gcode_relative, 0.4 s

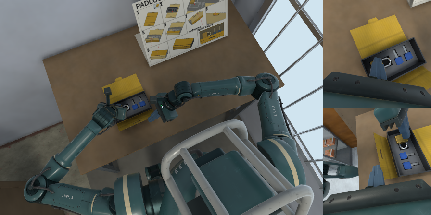R 348 98 62, -15 63 -76, 98 18 -5, 0. L 444 225 34, 44 -19 -88, -43 -90 -1, 0. Base. Camera 103 127 1030, 28 -8 -96, -24 -97 1

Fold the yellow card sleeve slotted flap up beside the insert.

T1 G91 G1 X29.7 Y6.4 Z11.6 A0.9 B-3.4 C-0.1 S0.9
